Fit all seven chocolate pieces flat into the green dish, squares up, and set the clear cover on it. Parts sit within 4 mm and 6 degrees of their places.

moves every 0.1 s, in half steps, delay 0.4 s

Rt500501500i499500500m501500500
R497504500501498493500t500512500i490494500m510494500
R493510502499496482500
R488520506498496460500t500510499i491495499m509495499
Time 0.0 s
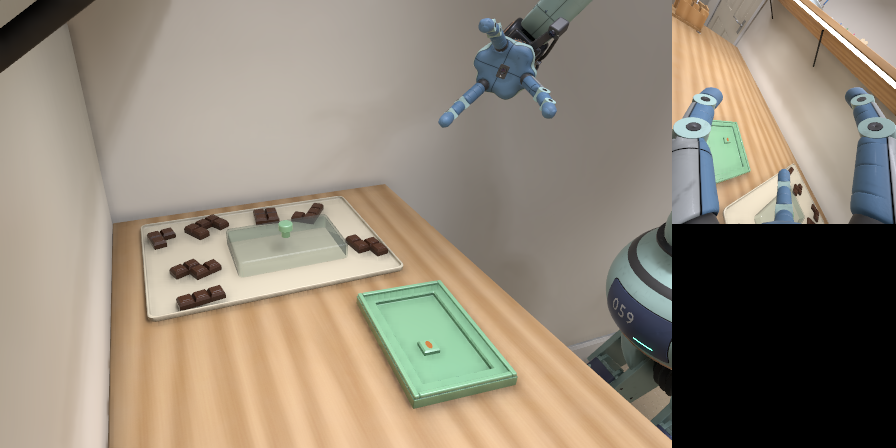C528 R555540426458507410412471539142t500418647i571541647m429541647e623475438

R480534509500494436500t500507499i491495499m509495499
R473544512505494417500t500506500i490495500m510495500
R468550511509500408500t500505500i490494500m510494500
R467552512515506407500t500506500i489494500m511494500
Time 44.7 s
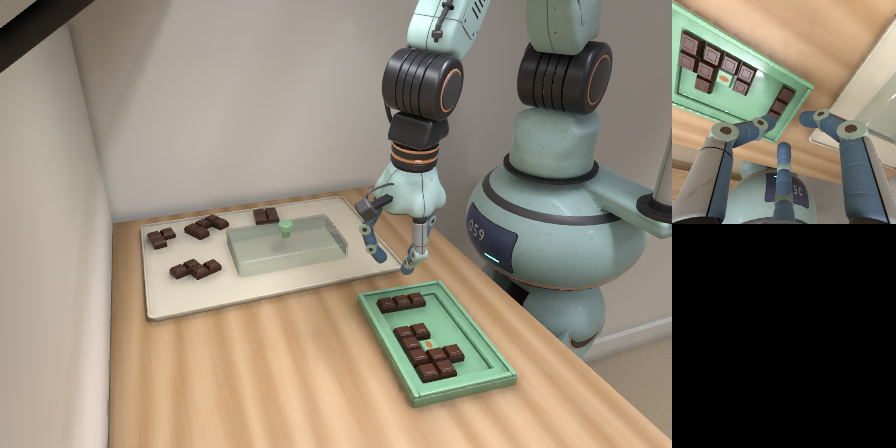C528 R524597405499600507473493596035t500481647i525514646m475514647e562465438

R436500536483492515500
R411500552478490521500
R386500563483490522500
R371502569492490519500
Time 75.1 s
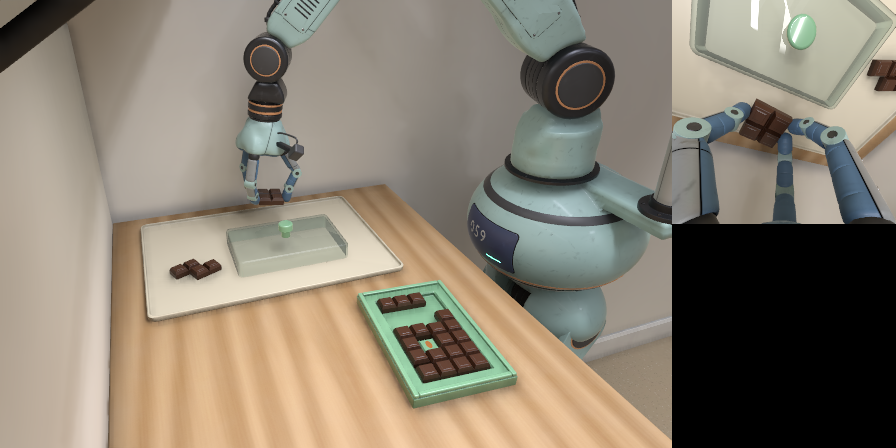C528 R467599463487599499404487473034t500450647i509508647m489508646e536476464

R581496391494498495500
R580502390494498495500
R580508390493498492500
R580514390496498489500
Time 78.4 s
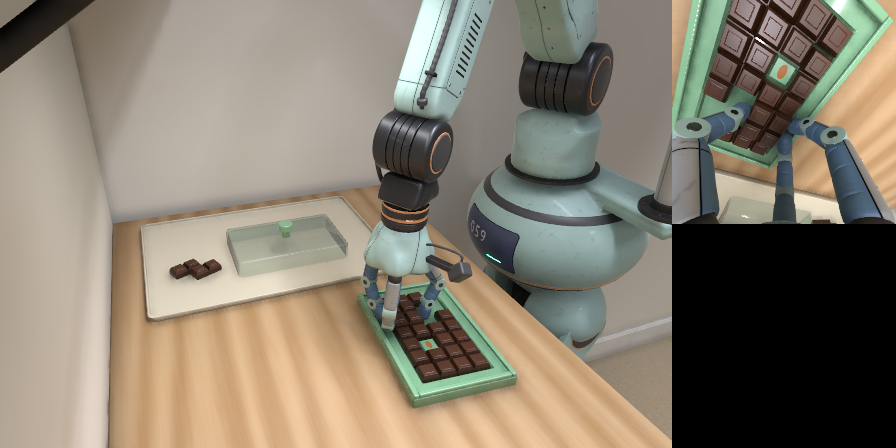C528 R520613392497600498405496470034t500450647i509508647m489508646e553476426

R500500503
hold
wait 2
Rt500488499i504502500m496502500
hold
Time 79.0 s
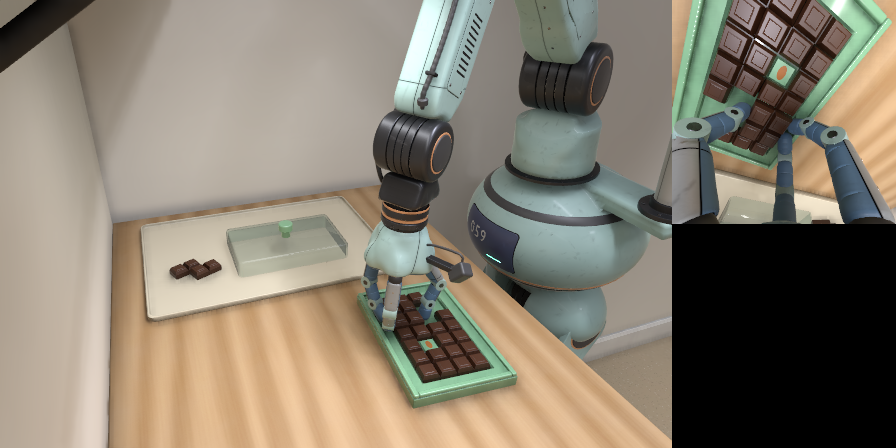C528 R520613392497600498405496470034t500450647i509508647m489508646e553477426

Rt500488499
Rt500492499i503502500m497502500
Rt500499500i502500500m499500500
Rt500503501
Rt500504501i501499500
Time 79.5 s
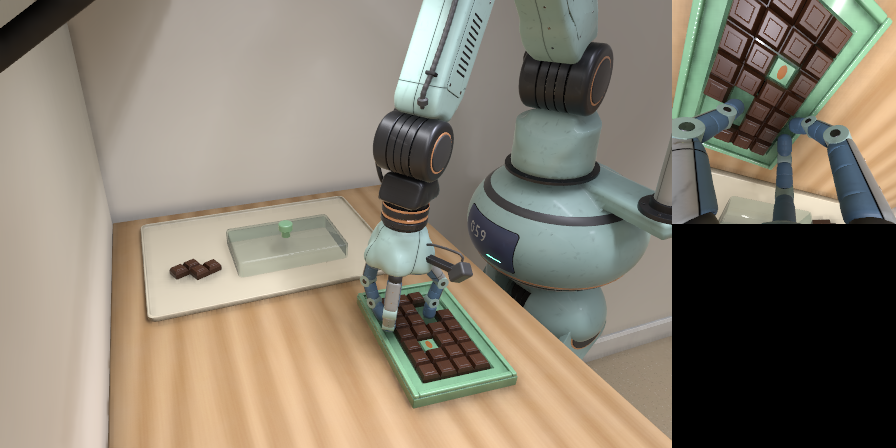C528 R520613392497600498405496470044t500440646i512509646m487509646e553476426

hold
hold
R497482500
R492462504497502500500
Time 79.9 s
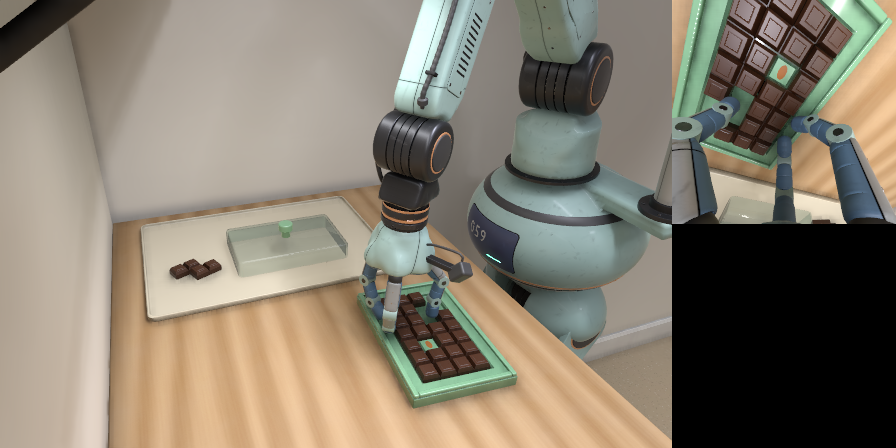C528 R520613392497600498405496470048t500438646i514509646m485509646e553476426

R469446516489512507500
R442442531482526516500
R417450544479536519500
R398462552481540518500
R386474553487540513500
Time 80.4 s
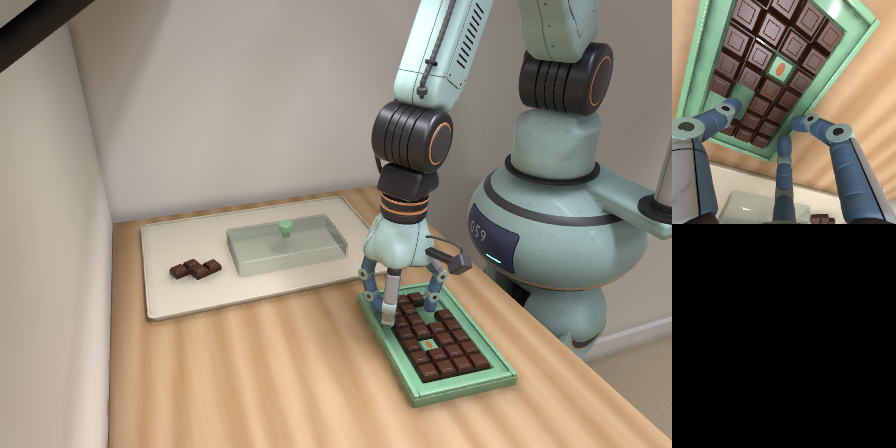C528 R520610392497600498405496470047t500440647i515509646m485509646e554474429

R380482555492542507500
R381492556496542502500
R380496558496542499500
R378500557494542501500
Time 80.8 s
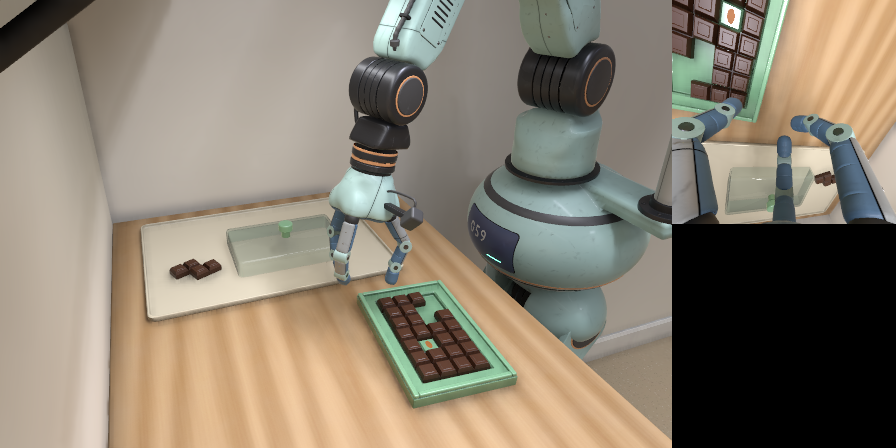C528 R502598401482597486402481496047t500440647i515509646m485509646e555468441

R380506555496540499500
R382512555499540492500
R389518550502540481500
R404522541504538475500
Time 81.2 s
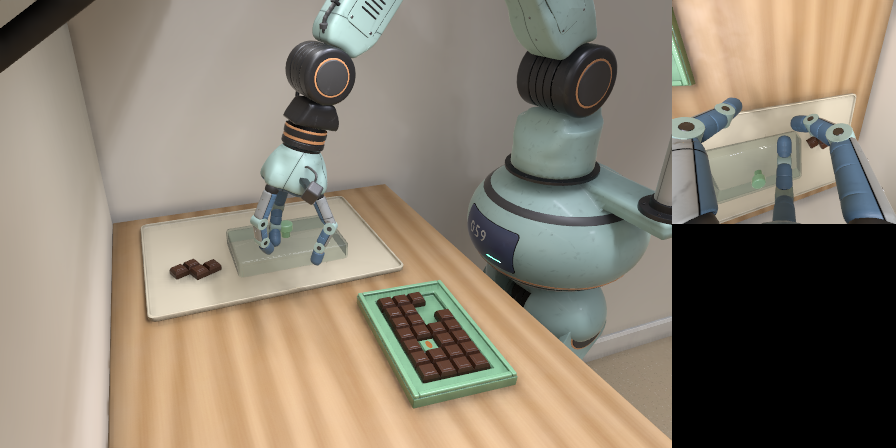C528 R476595413476596488406480528047t500440647i515509646m485509646e545472445

R425526533507532475500
R447530522507524478500
R463532514505518484500
R478532508502512491500
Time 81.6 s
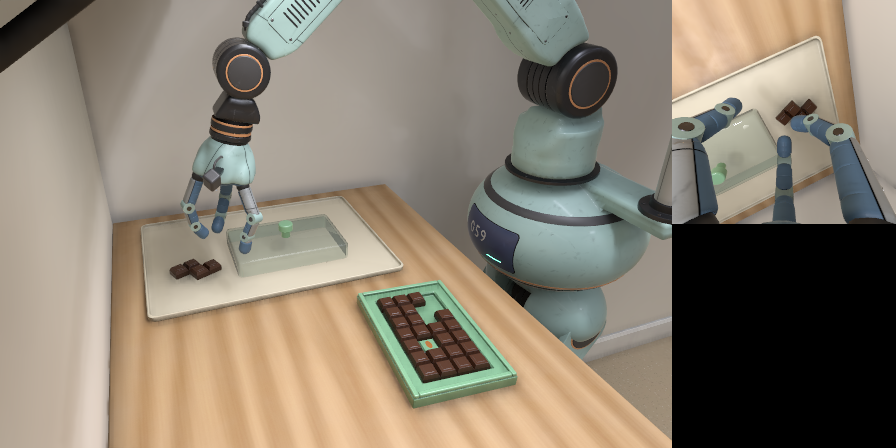C528 R450597426481598494418487556047t500440647i515509646m485509646e530485448

R492530504
R499518502
R500506500502500501500
hold
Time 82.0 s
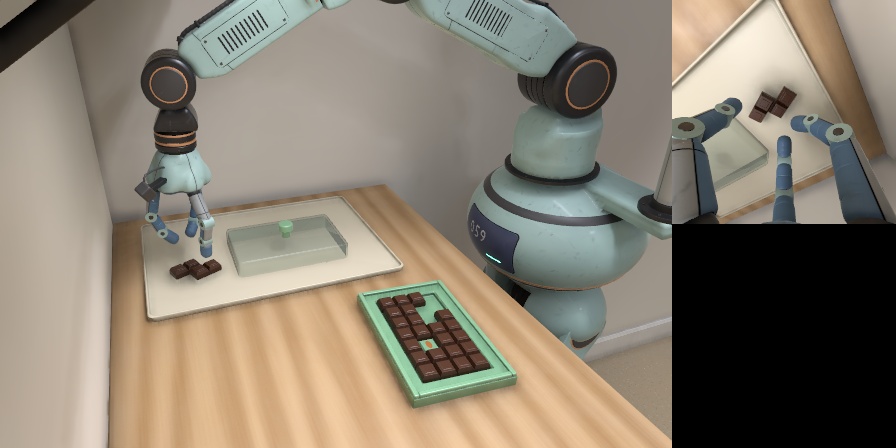C528 R438604432498600501429498571047t500440647i515509646m485509646e517505448

hold
Ri497498500m503498500
hold
Ri497498500m503498500
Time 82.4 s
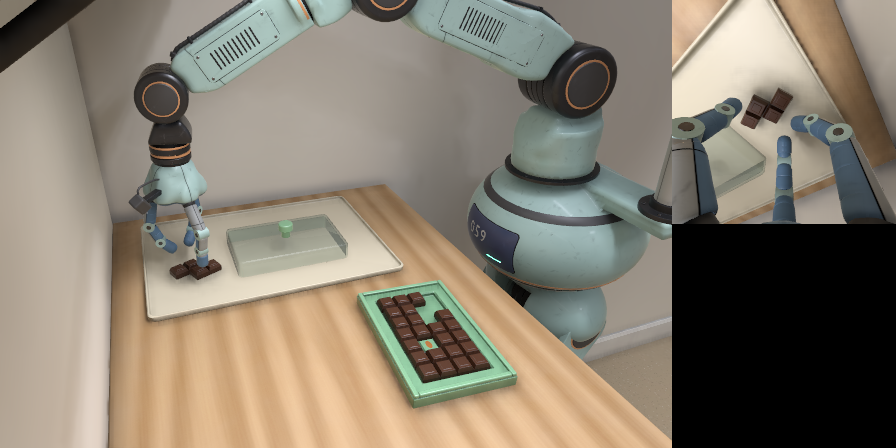C528 R437608432499600501431498572047t500440647i515509646m485509646e515509448

Ri497498500m503498500
hold
hold
hold
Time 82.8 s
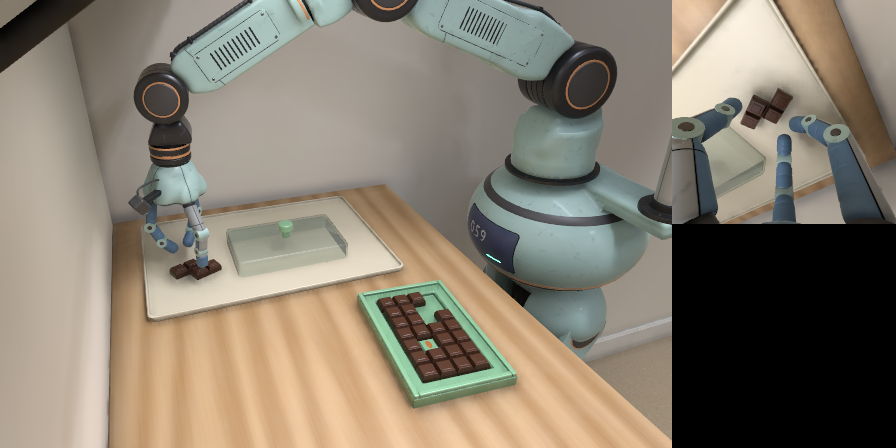C528 R437608432499600501431498572044t500440647i513508647m487508646e515509448

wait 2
R498508499
R498520496498498499500
R498528496
R498530499
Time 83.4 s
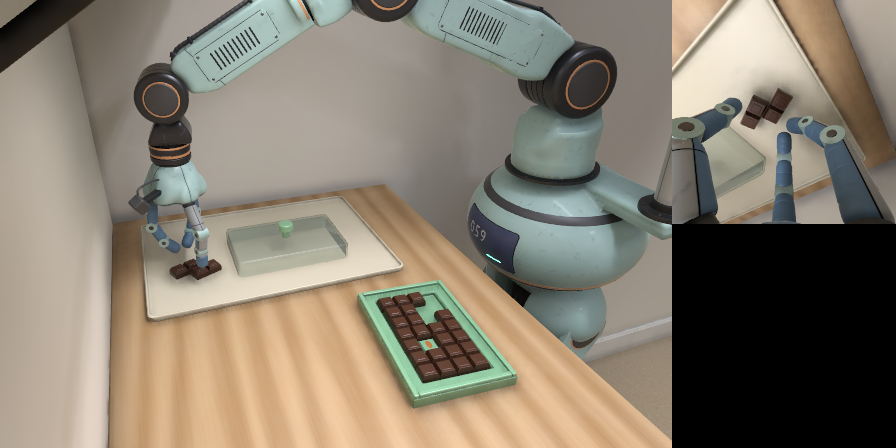C528 R437608432499600501431498572040t500440647i510506647m490506646e515509448

R500522500
R500516500
R500508500
hold
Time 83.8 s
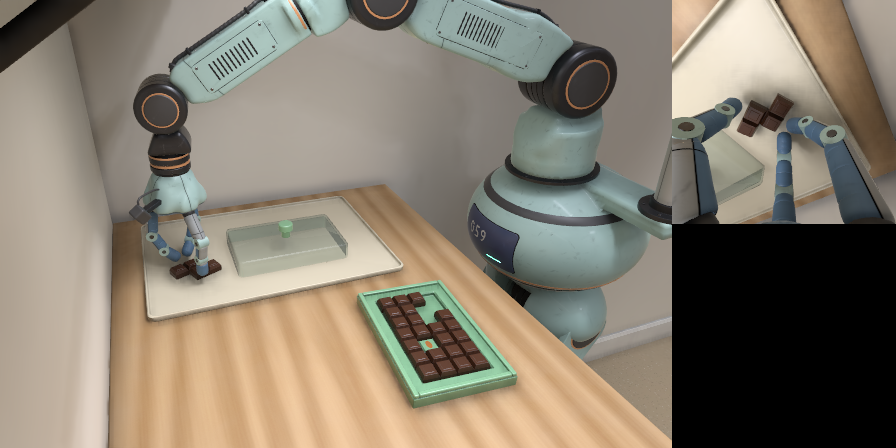C528 R437612431499600501430499572040t500440647i510506647m490506646e514512448

hold
hold
Rt500513500
Rt500514500
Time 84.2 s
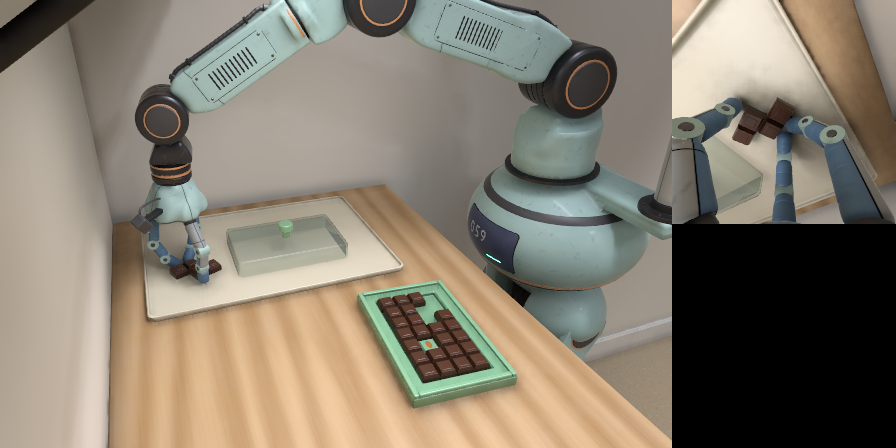C528 R437615431499600501430499572040t500440647i510506647m490506646e513514448

Rt500513500
Rt500514499
Rt500515498i500496499m500496500
Rt500515498i500493499m500494500
Rt500515498i499492499m501492499
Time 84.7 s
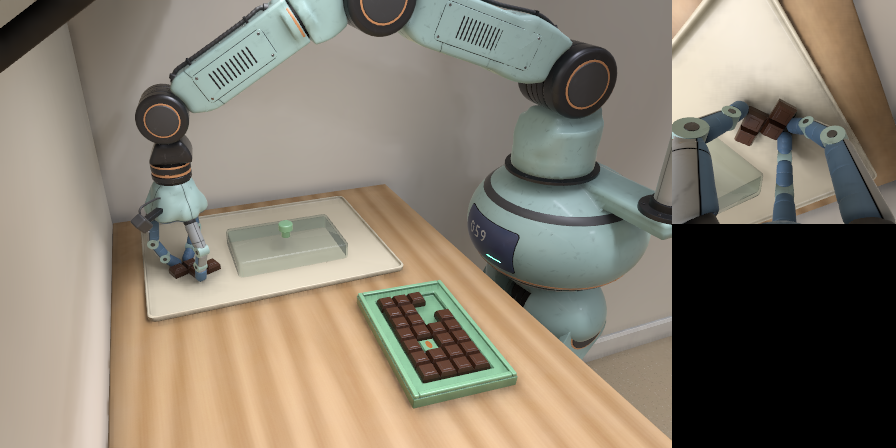C528 R437615431499600501430499572035t500448647i510507647m490507647e513514448

Ri498491498m502491498
Ri497490497m503490497
hold
hold
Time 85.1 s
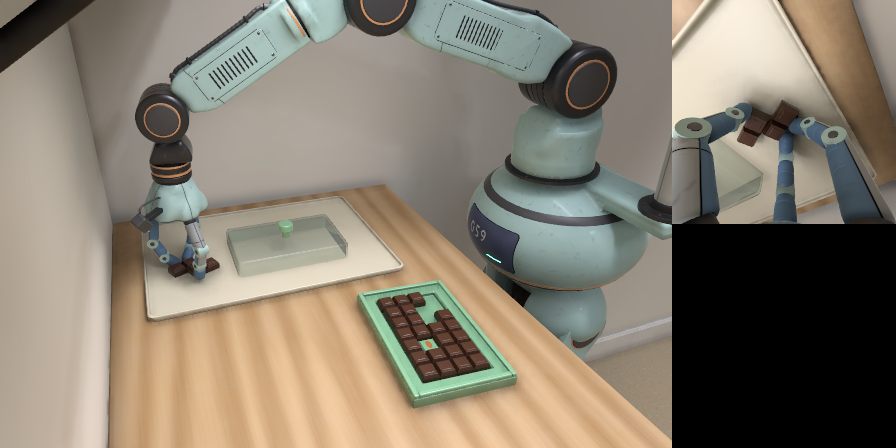C528 R437615431499600501430499572034t500451647i510509647m490509648e513514448

R503484500
R507464498500498503500
R522448492498492509500
R541442487495484516500
R565446480495476522500
R587458474494472523500
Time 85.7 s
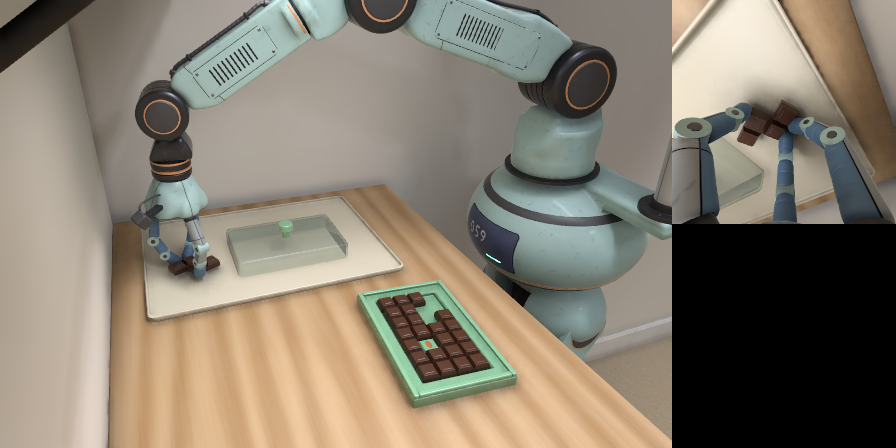C528 R437613431499600501430499572034t500451647i510508648m490508648e513513448

R606466467497468520500
R622474462500464513500
R630482458502462507500
R633488458504462501500
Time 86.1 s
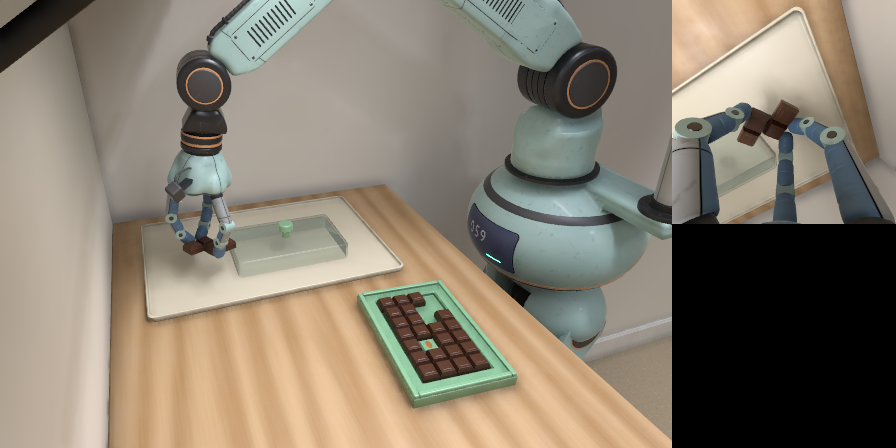C528 R448601427485599496421490561034t500451647i510508648m490508648e524493448

R634494456504460498500
R636498455505460497500
R636504455505460497500
R633510455507460495500
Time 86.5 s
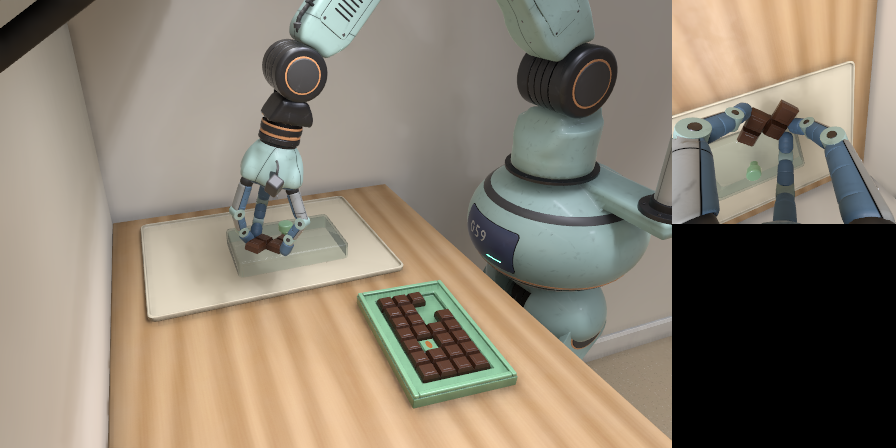C528 R471596419476597491410482540034t500451647i510508648m490508648e542474447

R627518456512458489500
R620526458516458482500
R597538465518464481500
R572546473518470484500
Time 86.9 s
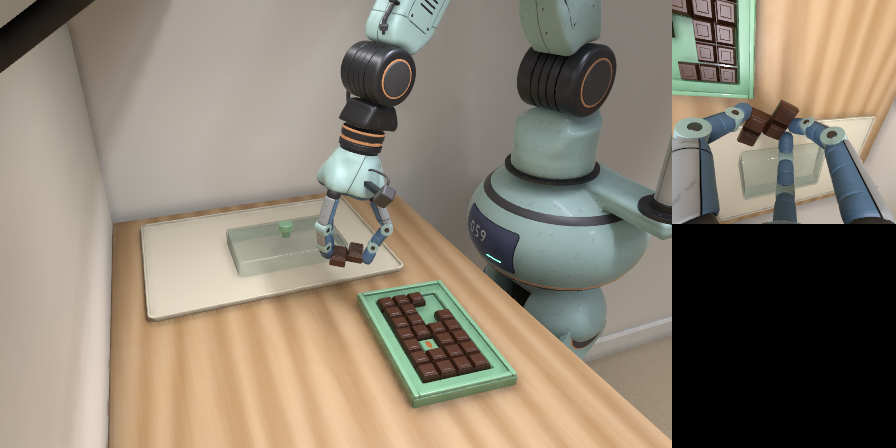C528 R504596408480597488402481507034t500451647i510508648m490508648e557465445

R541544484510482490500
R516536492504492495500
R503520500
hold
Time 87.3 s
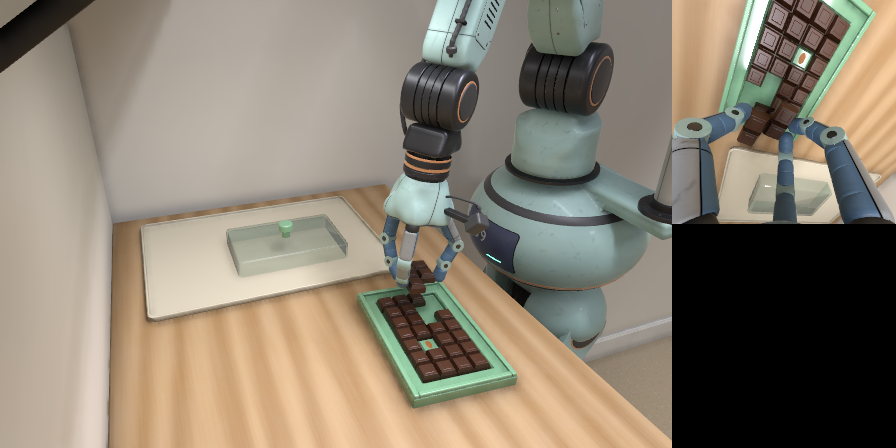C528 R527602400493600495403492477034t500451647i510508648m490508648e562465438

hold
hold
hold
R500502500
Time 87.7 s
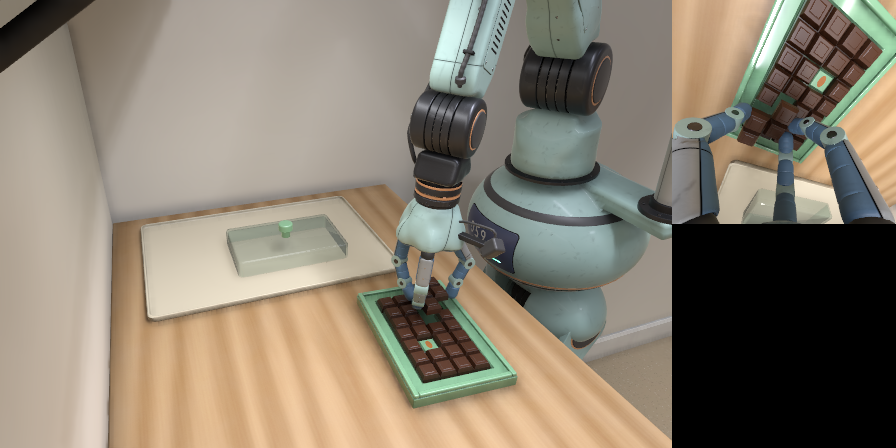C528 R531608398496600498404496471034t500451647i510508648m490508648e560469432

R501508498500502503500
R501510498
R501508498
R500508500
R499508502
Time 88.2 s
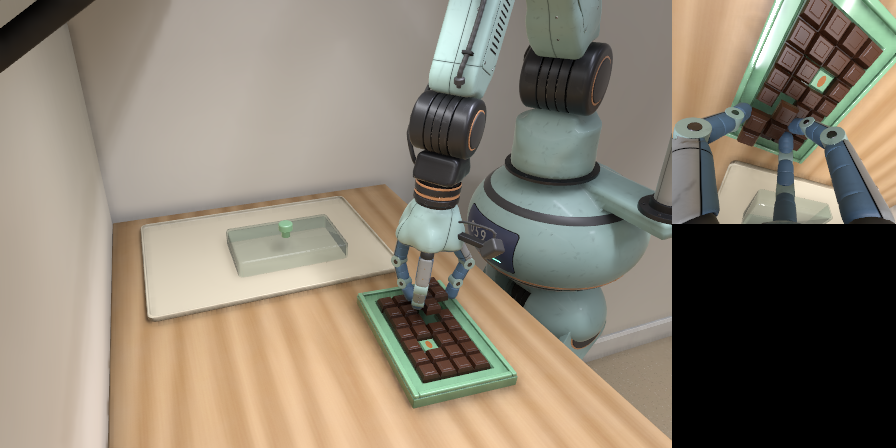C528 R531609398496600498404496471034t500451647i510508648m490508648e560470431

R500506500
hold
R500502500t500508500
Rt500512499m502492498
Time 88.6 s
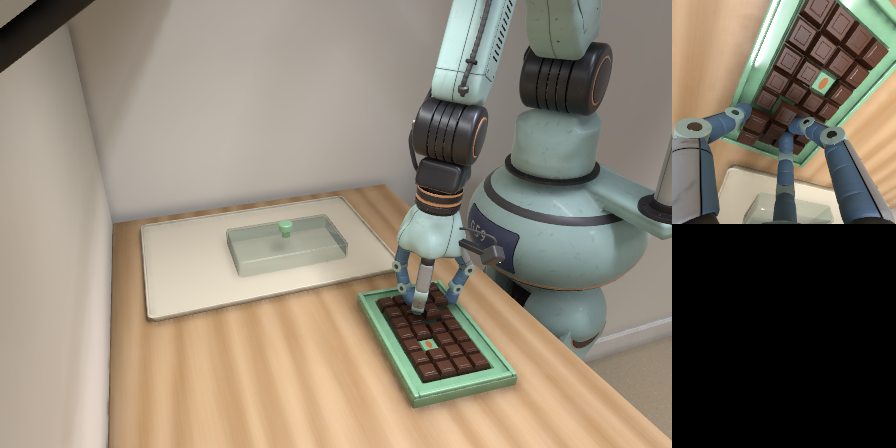C528 R531611398495600499404495472034t500451647i510508648m490508648e559471430

Rt500514498i498492497m502493498
Rt500503500i504502500m496502500
Rt500498500
Rt500493500i504502500
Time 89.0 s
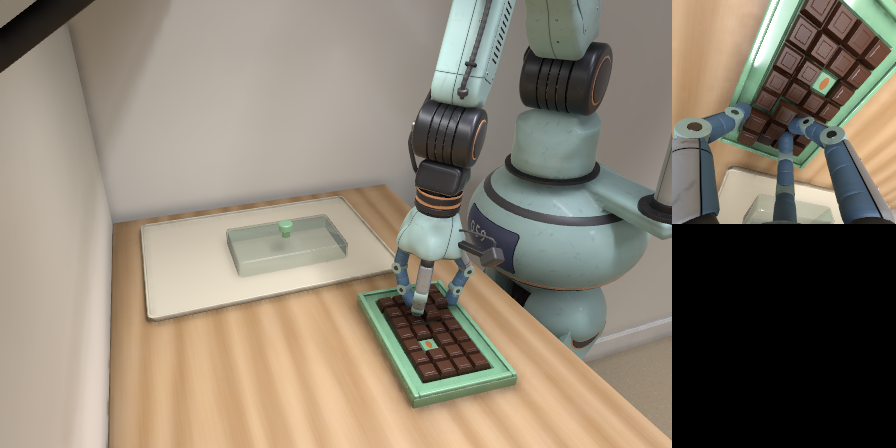C528 R531611398495600499404495472034t500450647i510508647m491508647e558471430

R500500500t500488499i505501500m495501500
Rt500492500m495501501
Rt500498500i501500501
Rt500504500i499499500m500500501
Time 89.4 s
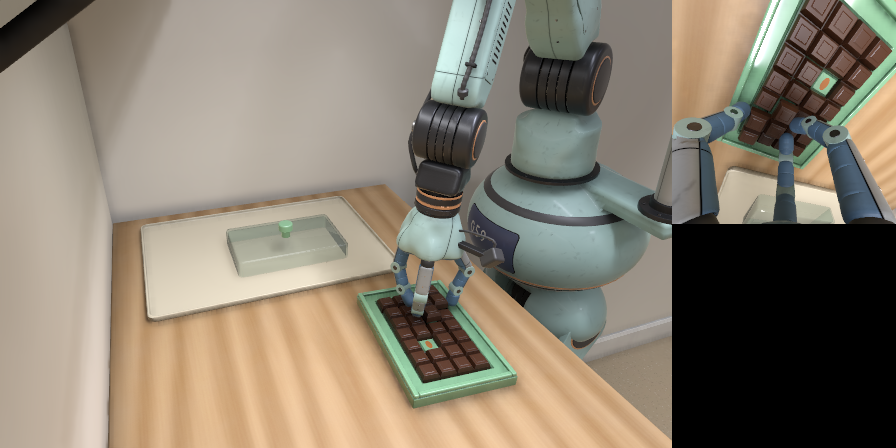C528 R531611398495600499404495472038t500449647i512509647m489509647e558471430

Rt500506500i498499500m502499501
Rt500503500i496498500m504498500
Ri498499500m505498500
Ri499500500m505499499
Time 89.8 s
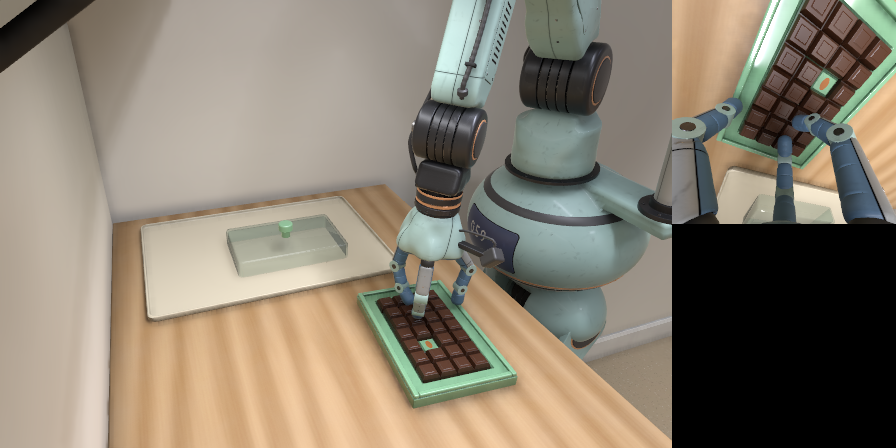C528 R531611398495600499404495472048t500441647i516510648m485510647e558471430

hold
Rm500502499
R500498500t500506499i511505499m485506499
R499484502t500512500
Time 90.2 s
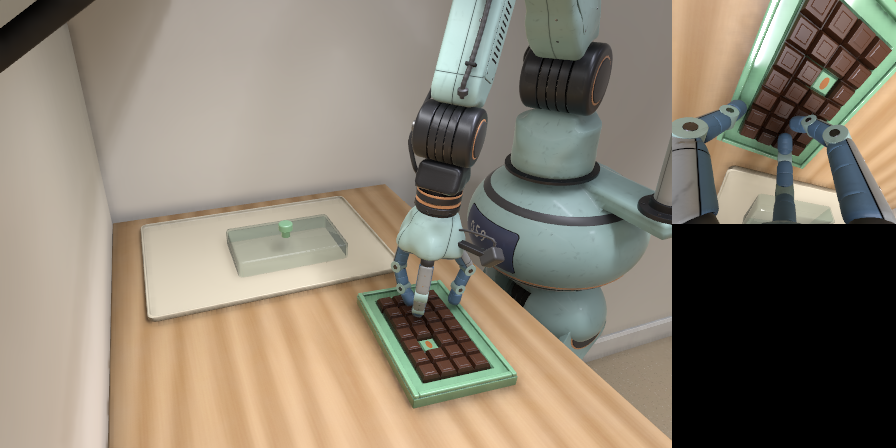C528 R531611398495600499404495472040t500445647i513509648m489508648e559471430

R495464503499504502500t500512500m488504500
R483442515492516507500t500512500
R468426531487532510500t500512500i502501500
R449434551483546509500t500512500
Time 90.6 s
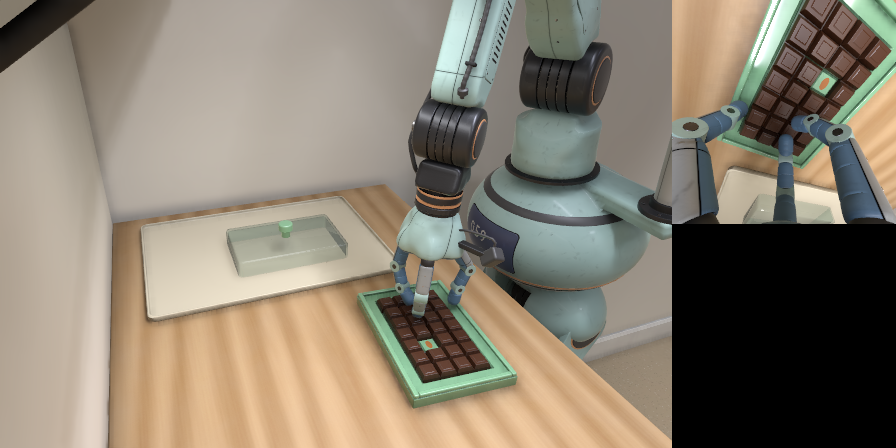C528 R531610398495600499404495472045t500448647i518511647m484511646e559471430

R433450565482556506500t500501499i498499499m502499499
R424464570488560503500t500504498i492496497m508496497
R420474572493560499500t500503499i498499499m502499499
R419484573494560498500t500509499i494496498m506496498
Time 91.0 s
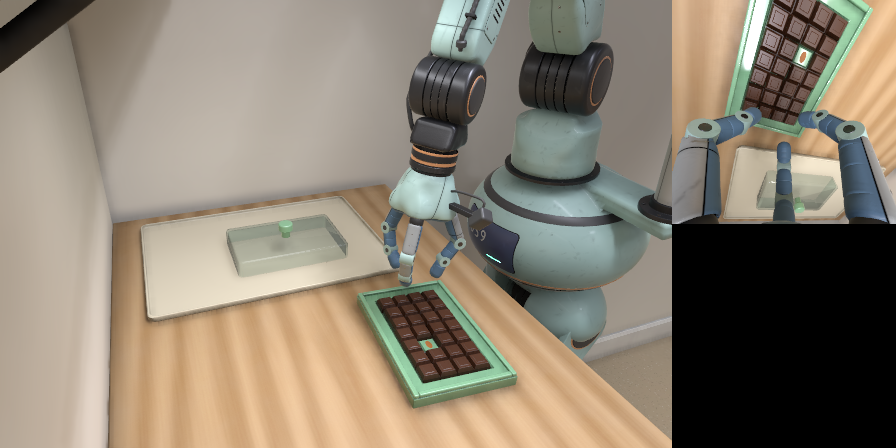C528 R526597403489599493401488489044t500465647i524514646m476514647e565464440

R419490573494560498500t500511498i490494496m510494496
R417496575496562499500t500501501i505503502m495503502
R420502572496562502500
R428508565498560509500
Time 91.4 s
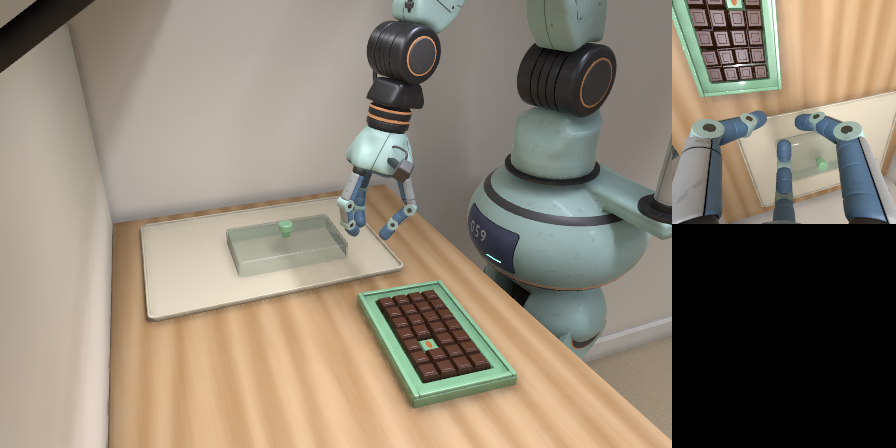C528 R509590419484598490407488535034t500470645i520512645m480512645e566460451

R436512559503556515500t500498501i504502501
R454514542505544519500
R469514526504532521500
R479514517502524520500
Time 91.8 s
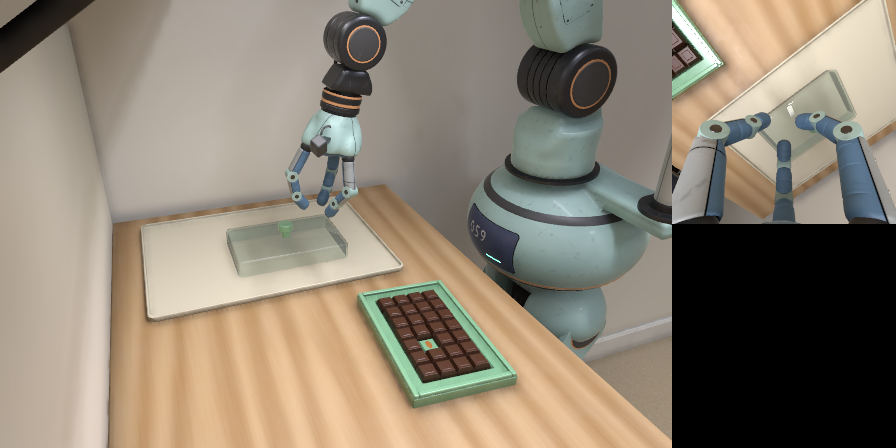C528 R492589435479598494433491574036t500473646i522513646m478513646e559462456

R486516512500520516500
R490518510500516513500
R491518508499512507500
R495516503499506504500
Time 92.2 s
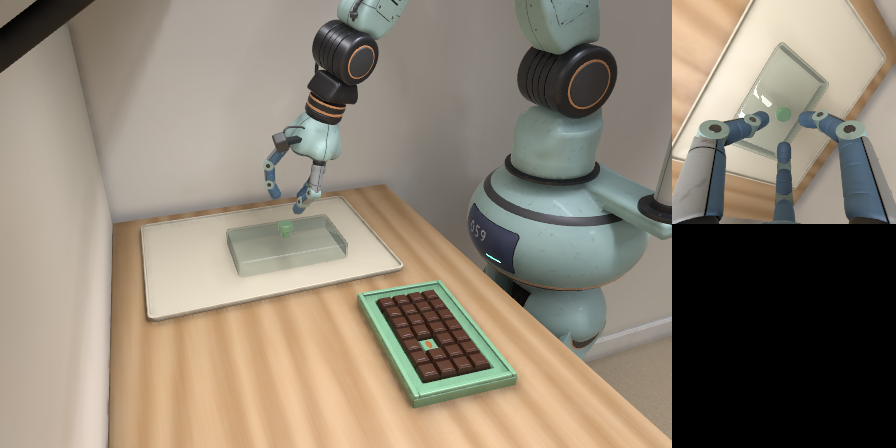C528 R482592444466594505461481590040t500472647i524514646m476514647e555464456

R499516502
R500510500500502500500
hold
R500500500500500500500
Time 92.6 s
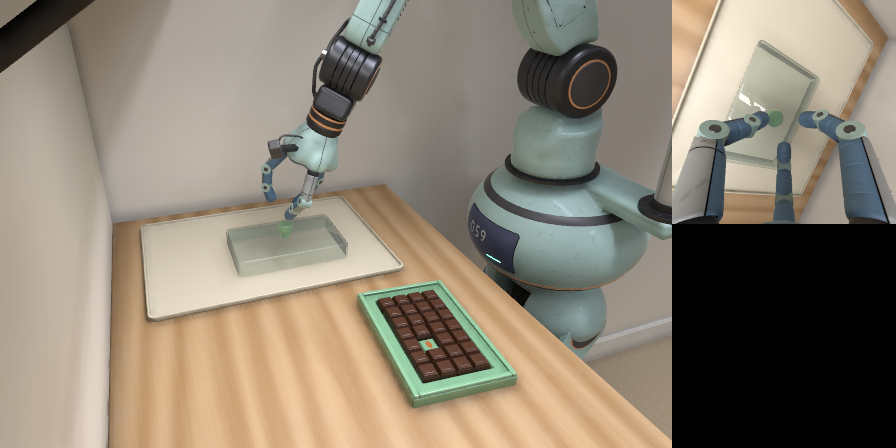C528 R480595446459591508472479594040t500472647i524514646m476514647e551466454

hold
hold
hold
R498510499
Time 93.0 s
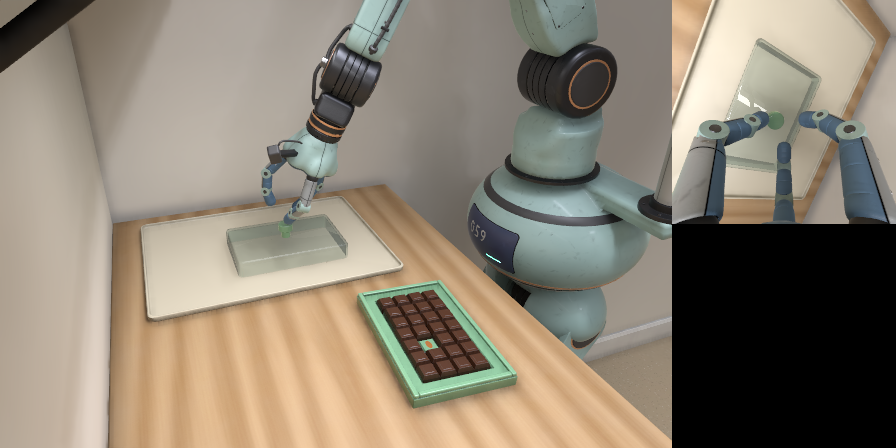C528 R479597447459591509473479594040t500472647i524514646m476514647e550467454

R498522496
R498534496
R497534498501500498500
R498522499
R500506500
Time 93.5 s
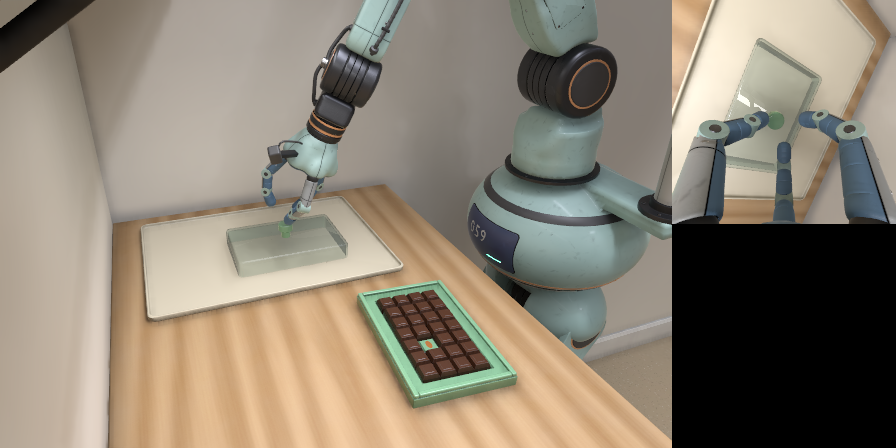C528 R479598447459591509473479594040t500472647i524514646m476514647e549468454

hold
hold
hold
Rt500505500i496498500m504497500
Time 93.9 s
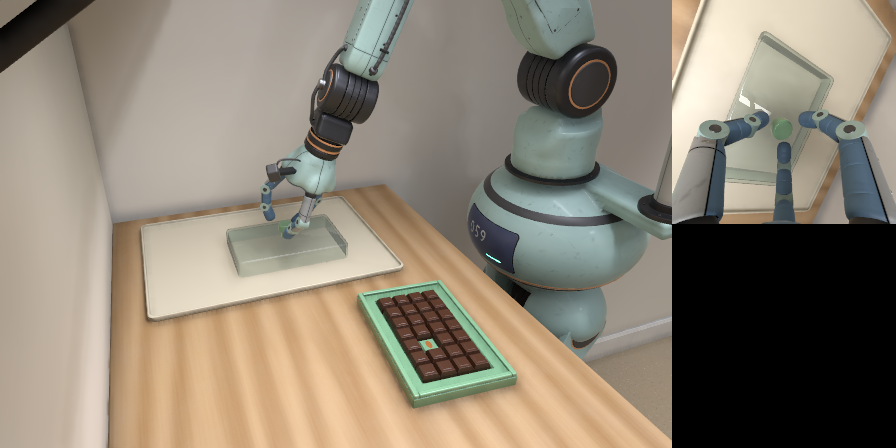C528 R478604446459591509473479594040t500472647i524514646m476514647e544472452

hold
Rt500505500i496498500m504497500
Rt500505500i496498500m505498500
Rt500505500i496498500m505498500
Rt500505500i496497500m505498500
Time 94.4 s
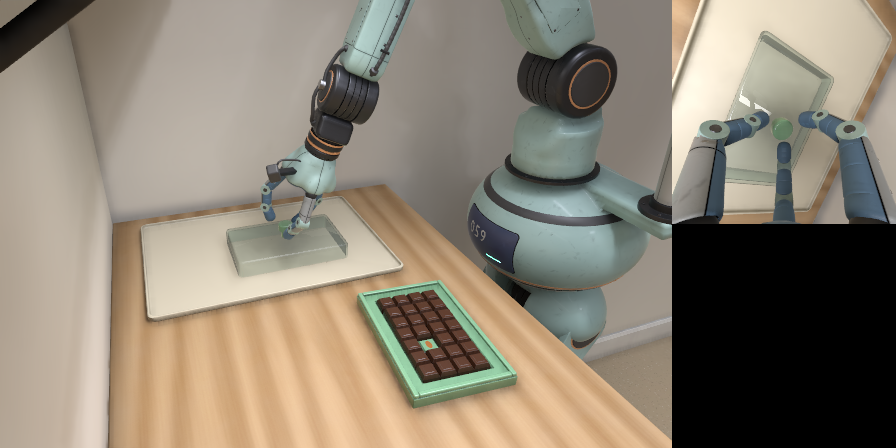C528 R479604446459591509473479594039t500472647i524514646m476514647e544471452

Rt500501500i496497500m505497500
Ri496497500m500499500
Rt500499499i496498500
Rt500504499i497499499m504497498
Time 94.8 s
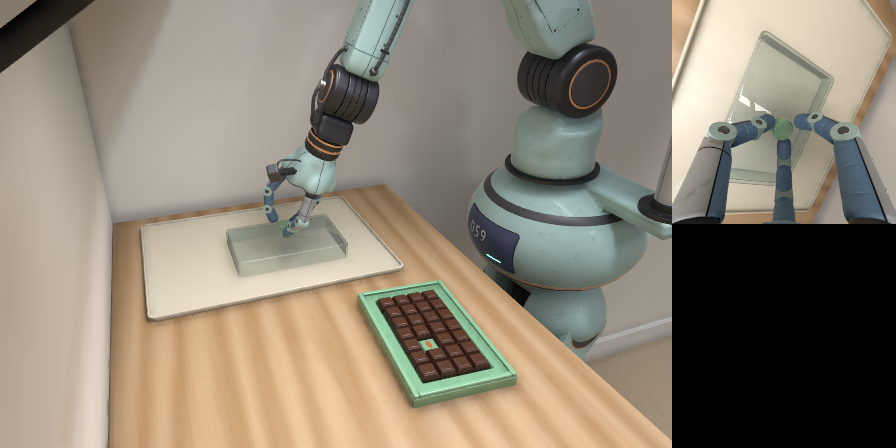C528 R479604446459591509473479594025t500480647i518511647m482511647e544471452

Rt500509497i492496496m511493495
Rt500511496i489494494m515491493
Rm514492493
hold
Ri491495495
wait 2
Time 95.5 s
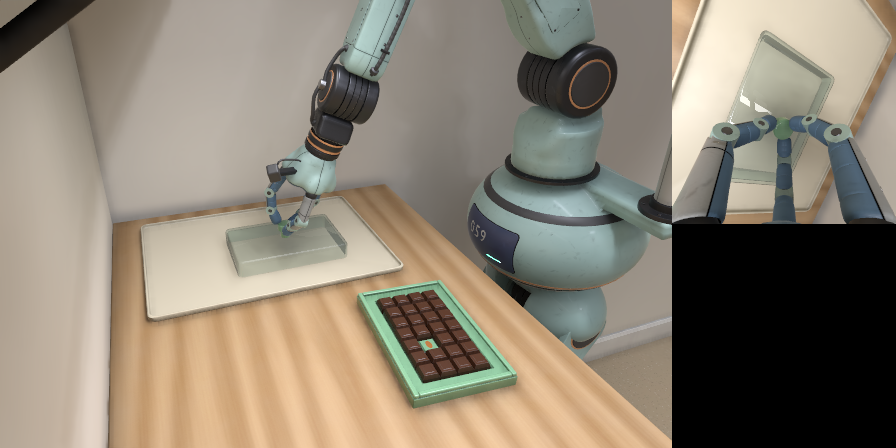C528 R479604446459591509473479594018t500482647i513507646m485509647e544471452

R500484500
R502464497
R516440482i494497497m511491494
R533424465500496500500
R552430447500482500500t500510495i492497496m512490493
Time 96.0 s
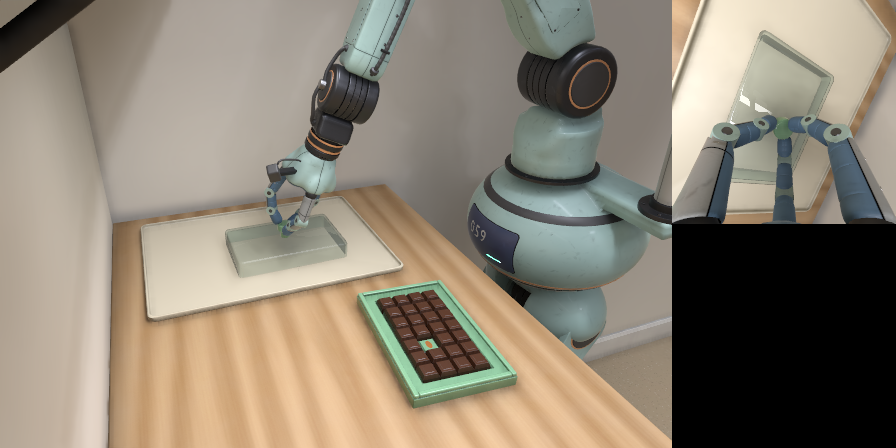C528 R479604446459591509473479594017t500482647i513507645m485509647e544471452

R565448434498468499500t500512494i490496495m513489492
R568468431498458499500t500513494i489495494m515488491
R564482436498454499500t500513494i488494494m516487490
R563490437498450499500
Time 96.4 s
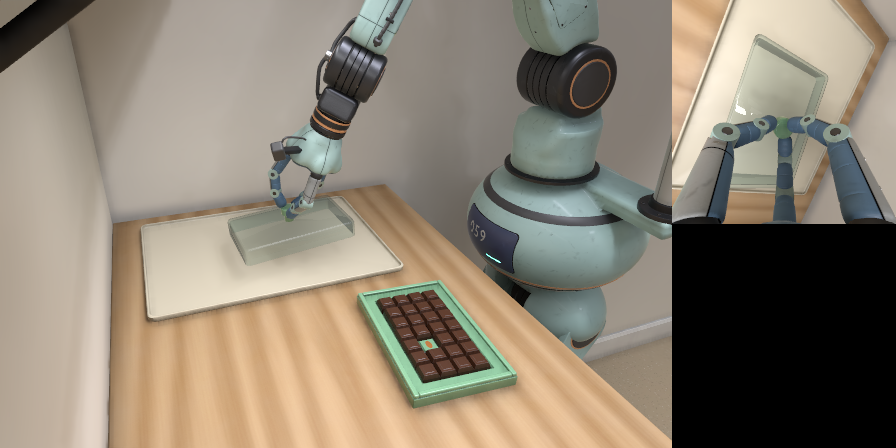C528 R482592442459591509472479594016t500482647i512506645m486510647e555465453

R563492437498448499500
R561496439498446499500
R557502441500448500500
R551504446500452500500
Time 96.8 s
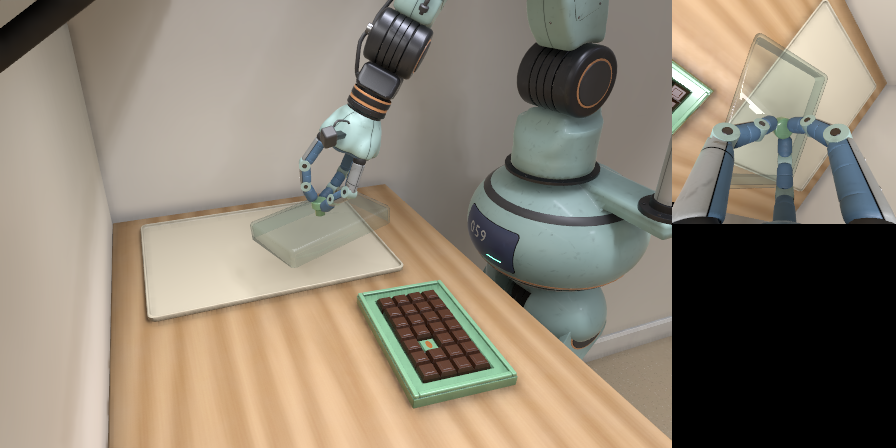C528 R496584427459591496446479582016t500483646i512506645m486510647e568458455

R547506450501456498500i488495493m515486490
R546506455500458497500
R547508453498456499500
R546508452498452499500
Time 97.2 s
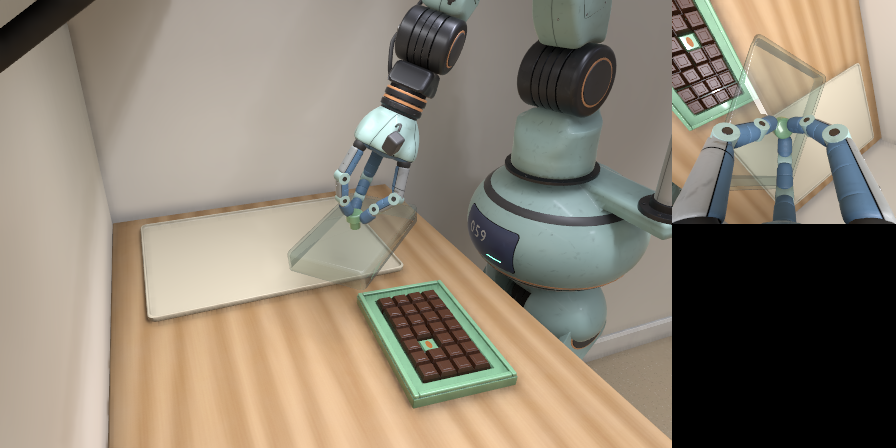C528 R508583415463591482422480559015t500483646i512506646m486509647e574456456

R547512450500450497500
R548516449500448497500
R542524454500454500500
R534528463500464500500
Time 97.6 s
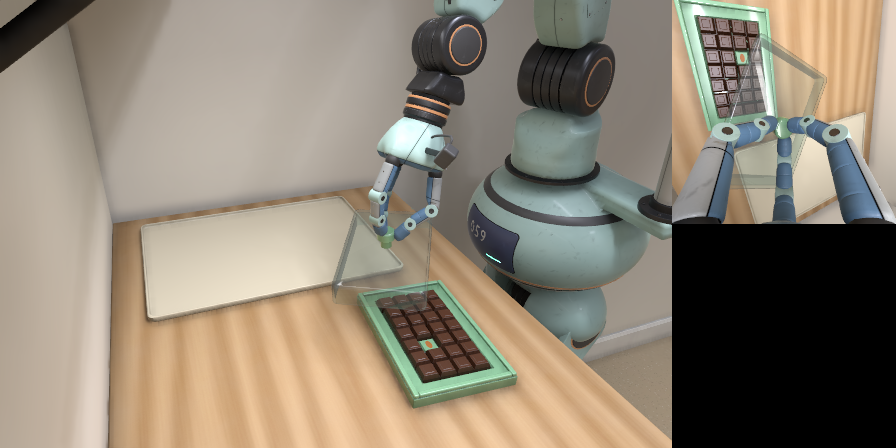C528 R520584403473592470405480525015t500483646i511506645m486509647e575456454

R523530477498478499500
R510526490498492499500
R501514498
Rt499513493i489495493m516485489
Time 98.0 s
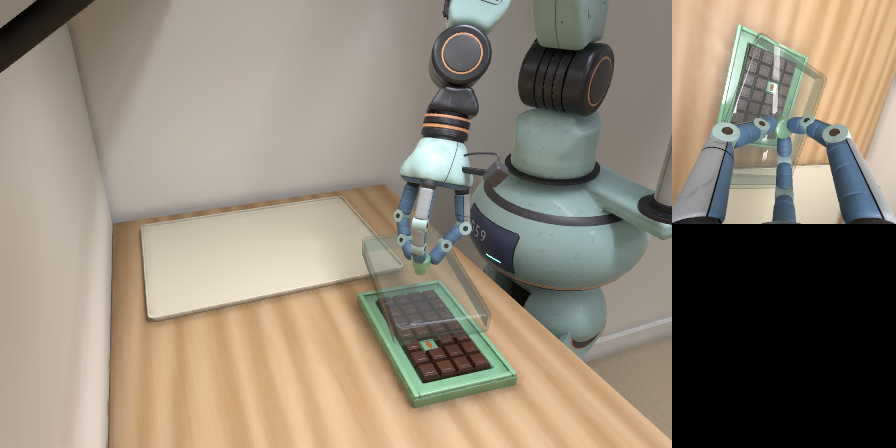C528 R530588392486592462402481490015t500483646i511506645m485509647e572458449

hold
hold
Rt499514494i490495495m515486490
hold
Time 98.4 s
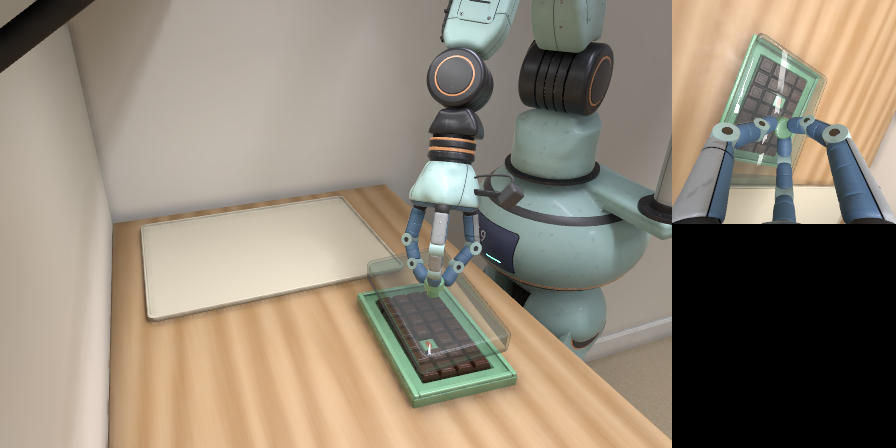C528 R533594389491592461404482480015t500483646i511506645m485509647e568461444

hold
R503502500497500500500t499514493m516486489
R506508499493500502500
R504512501492500504500
